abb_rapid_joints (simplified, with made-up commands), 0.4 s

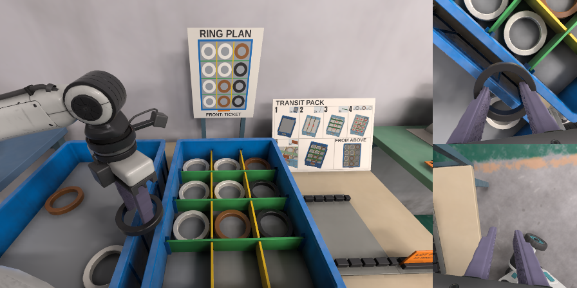R joints 110 84 -96 111 -83 102 -79, 370 -430 955, 0 0 -100, -96 -29 0, 28. L joints 81 80 -66 137 99 -101 47, 297 308 929, 0 1 -100, -18 -98 -1, 49. Torso joints 307. Base. Camera 148 41 1292, 72 38 -58, 47 -89 0
T_ROB_R: MoveAbsJ [110.3,83.8,-96.3,110.8,-83.2,102.1,-79.2], v10, fine, tool0;
T_ROB_R: g_MoveTo 28.1;
T_ROB_L: MoveAbsJ [80.5,79.7,-66.2,136.8,99.3,-101.5,47.4], v10, fine, tool0;
T_ROB_L: g_MoveTo 48.8;
Set_torso [306.8];
Set_base [0.0,0.0,0.0];

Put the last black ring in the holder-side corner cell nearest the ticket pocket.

T_ROB_R: MoveAbsJ [110.3,83.9,-96.2,110.8,-83.2,102.1,-79.3], v10, fine, tool0;
T_ROB_L: MoveAbsJ [84.5,56.9,-70.7,133.0,97.8,-102.8,66.3], v300, fine, tool0;
T_ROB_L: g_MoveTo 50.6;
